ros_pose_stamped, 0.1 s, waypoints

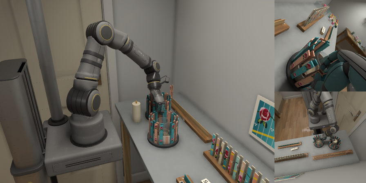R 395 62 101, 0 0 -100, -13 -99 0, 0, tips 16 31 90, 15 51 91, 5 38 53. Base. Camera 38 -751 634, 27 86 -43, 95 -30 -2
pose: {position: {x: 0.3953, y: 0.0617, z: 0.1013}, orientation: {x: 0.998, y: -0.064, z: 0.000, w: 0.000}}
gripper: {position: 0.0004}
thumb: {thumb_x: 0.0161, thumb_y: 0.0311, thumb_z: 0.0902}
index: {index_x: 0.0151, index_y: 0.0506, index_z: 0.0911}
middle: {middle_x: 0.0055, middle_y: 0.0375, middle_z: 0.0528}
base: {forward: 0.0000, left: 0.0000, turn_left: 0.000}

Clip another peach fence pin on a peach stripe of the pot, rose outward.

pose: {position: {x: 0.3954, y: 0.0619, z: 0.1005}, orientation: {x: 0.998, y: -0.069, z: 0.000, w: -0.001}}
gripper: {position: 0.0042}
thumb: {thumb_x: 0.0166, thumb_y: 0.0279, thumb_z: 0.0903}
index: {index_x: 0.0147, index_y: 0.0528, index_z: 0.0910}
middle: {middle_x: 0.0055, middle_y: 0.0375, middle_z: 0.0527}
base: {forward: 0.0005, left: 0.0000, turn_left: 0.000}
